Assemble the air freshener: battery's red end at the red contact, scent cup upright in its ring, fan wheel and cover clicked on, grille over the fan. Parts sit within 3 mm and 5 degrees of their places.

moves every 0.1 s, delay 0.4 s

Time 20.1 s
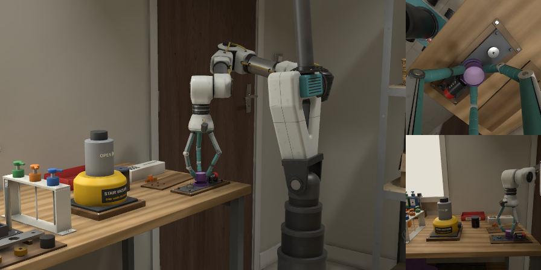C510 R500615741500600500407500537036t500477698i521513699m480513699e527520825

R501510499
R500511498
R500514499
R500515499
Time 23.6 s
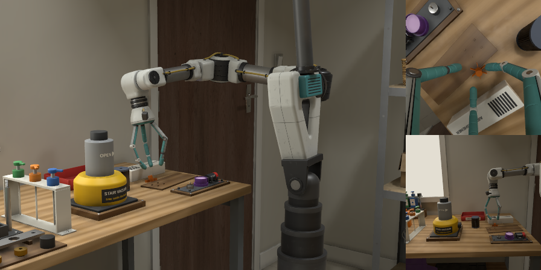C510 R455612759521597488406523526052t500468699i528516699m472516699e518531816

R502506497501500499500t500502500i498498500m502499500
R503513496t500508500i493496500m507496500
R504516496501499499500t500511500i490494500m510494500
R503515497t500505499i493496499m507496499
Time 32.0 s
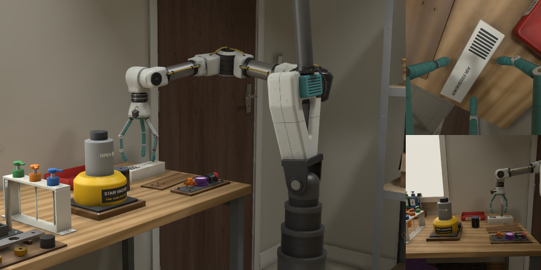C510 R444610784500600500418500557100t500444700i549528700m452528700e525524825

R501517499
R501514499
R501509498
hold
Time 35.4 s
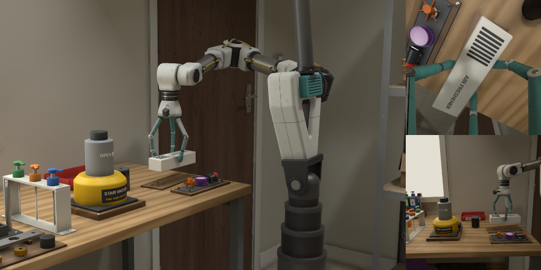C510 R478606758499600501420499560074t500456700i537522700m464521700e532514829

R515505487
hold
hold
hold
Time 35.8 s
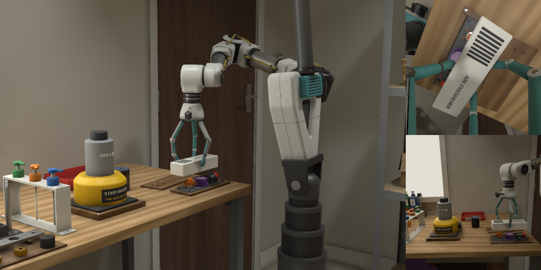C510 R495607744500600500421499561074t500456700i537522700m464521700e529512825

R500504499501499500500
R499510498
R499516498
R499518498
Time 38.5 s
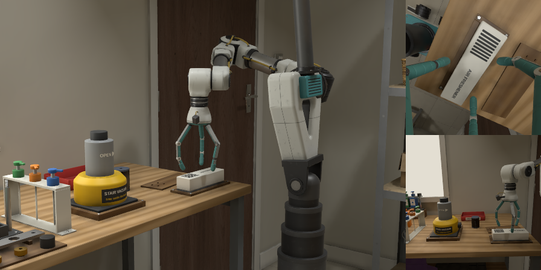C510 R499608741500600501421499561100t500444699i549529700m451528699e528513824

R507510494
R503512497
R501513498
R501514499
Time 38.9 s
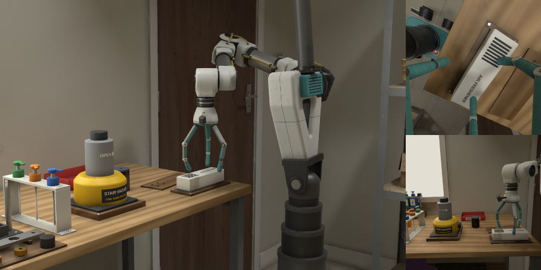C510 R505609737500600501421499561100t500444699i549529700m451528700e527512822

R502517499
R501517499
Ri501500501
R501508500i502500502m503500503
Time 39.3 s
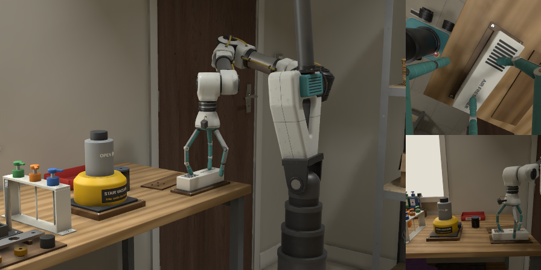C510 R505612736499600500421499561100t500444699i548528699m450528699e526513821

R502502500m503501503
R501500500m503501503
Ri502500502m503501502
R501502499
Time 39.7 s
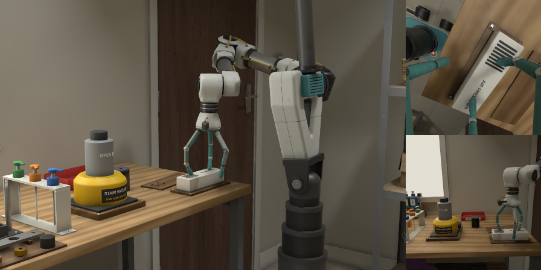C510 R505613736497600502421497561100t500444699i548528698m450528698e525513820

hold
hold
R501493499t500494500i507502500m496503500
R500482499t500488500i513506500m490507500
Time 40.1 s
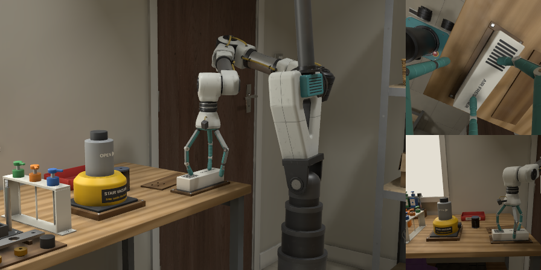C510 R505612736499600501421499561100t500444699i549529700m451528700e526513821

R500465498t500484500i516509499m484509499
R500454498t500487500m487507499
R501448498i504503499m493503499
R501449499
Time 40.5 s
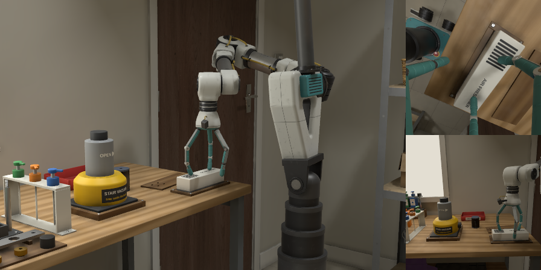C510 R505610736500600500421499561113t500437699i556531700m447532700e526512822

R500458499
R500469498
R500483498
hold
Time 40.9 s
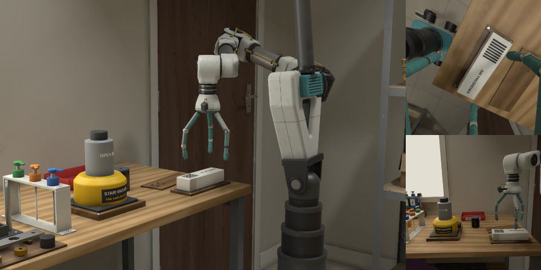C510 R505593736499600500421500561138t500425699i566537699m435538699e531504822

hold
hold
hold
hold
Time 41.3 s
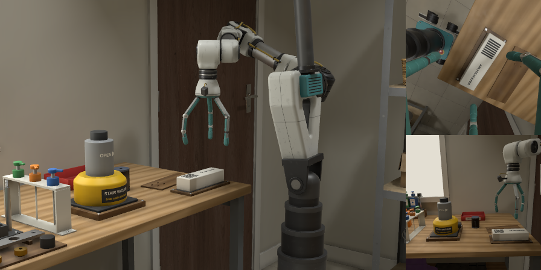C510 R505585736500600500421500561138t500425699i565537699m435538699e533500822

hold
hold
hold
hold
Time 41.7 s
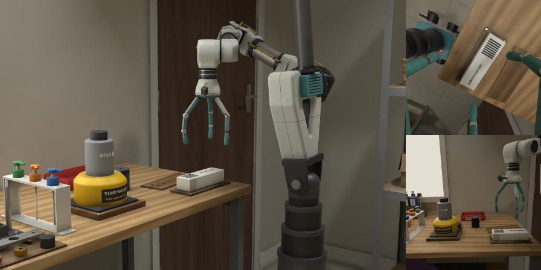C510 R505585736500600500421500561138t500425699i565537699m435538699e533500822

hold
hold
hold
hold
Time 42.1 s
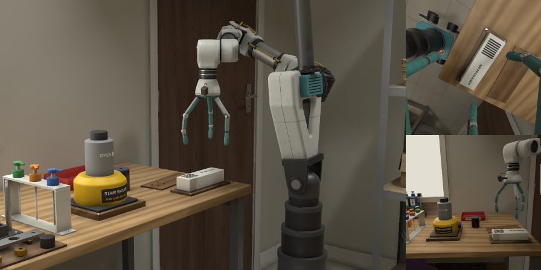C510 R505586736500600500421500561138t500425699i565537699m435538699e533500822

done
